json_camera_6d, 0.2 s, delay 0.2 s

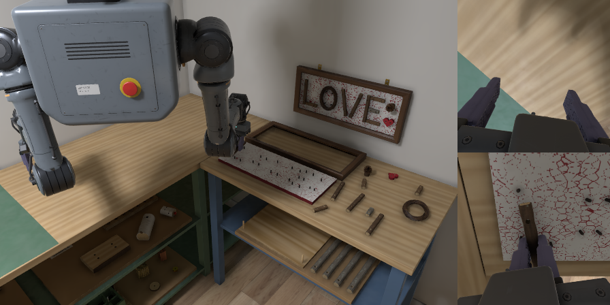R 41 -25 1581, 1 86 52, 86 25 -44, 14. L -687 55 1356, 2 85 52, 100 2 -7, 94. Base. Camera 869, -2 -85 -52
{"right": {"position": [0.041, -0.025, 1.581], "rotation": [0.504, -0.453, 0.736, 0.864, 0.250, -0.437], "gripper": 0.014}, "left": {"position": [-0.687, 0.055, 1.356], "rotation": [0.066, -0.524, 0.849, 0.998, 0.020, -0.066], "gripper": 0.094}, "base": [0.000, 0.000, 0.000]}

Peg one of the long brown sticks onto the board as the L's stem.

{"right": {"position": [0.043, -0.037, 1.619], "rotation": [0.657, -0.403, 0.637, 0.754, 0.335, -0.565], "gripper": 0.000}, "left": {"position": [-0.688, 0.055, 1.356], "rotation": [0.066, -0.523, 0.850, 0.998, 0.020, -0.066], "gripper": 0.094}, "base": [0.000, 0.000, 0.000]}
